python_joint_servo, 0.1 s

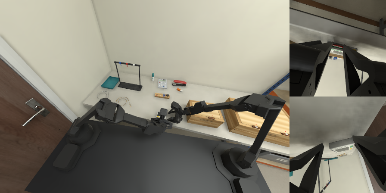R joints 43 22 125 97 25 -127, 325 -104 18, 11 68 -73, -99 16 0, 64. L joints 82 46 78 -58 56 109, 281 -54 18, 72 -12 -68, 14 99 -2, 23. Camera -128 14 706, 67 12 -73, 17 -99 0
right.servo_j([0.752, 0.383, 2.174, 1.689, 0.441, -2.218])
right.gripper.move(0.064)
left.servo_j([1.425, 0.808, 1.358, -1.009, 0.973, 1.900])
left.gripper.move(0.023)

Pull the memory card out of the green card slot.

right.servo_j([0.737, 0.383, 2.173, 1.668, 0.454, -2.208])
right.gripper.move(0.065)
left.servo_j([1.417, 0.812, 1.343, -0.994, 0.975, 1.875])
left.gripper.move(0.013)
